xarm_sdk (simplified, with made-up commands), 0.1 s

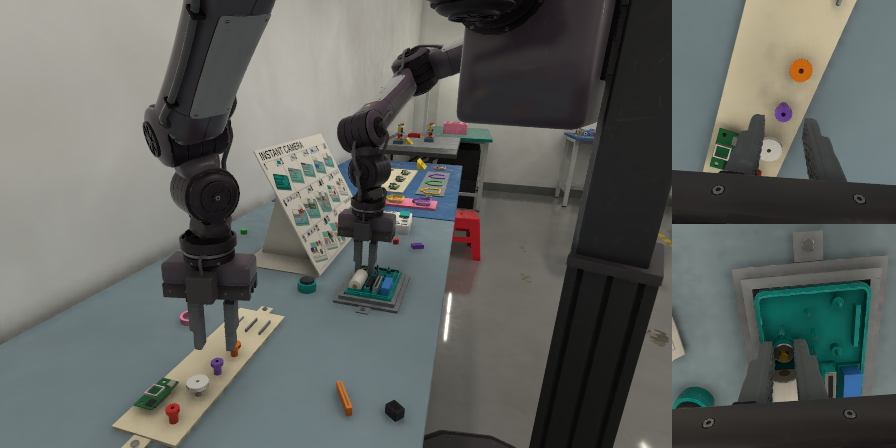R 308 59 35, 0 0 -100, -94 -34 0, 16. L 301 441 61, 0 0 -100, -82 -58 0, 32. Base. Camera -124 742 391, 57 -76 -31, -80 -61 3
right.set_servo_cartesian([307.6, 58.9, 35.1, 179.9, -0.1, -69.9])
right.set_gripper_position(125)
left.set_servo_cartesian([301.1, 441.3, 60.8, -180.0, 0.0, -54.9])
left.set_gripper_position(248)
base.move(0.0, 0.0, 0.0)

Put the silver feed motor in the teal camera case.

right.set_servo_cartesian([307.5, 59.0, 33.7, 180.0, 0.1, -69.9])
right.set_gripper_position(0)
left.set_servo_cartesian([300.9, 441.8, 53.3, -180.0, 0.0, -54.9])
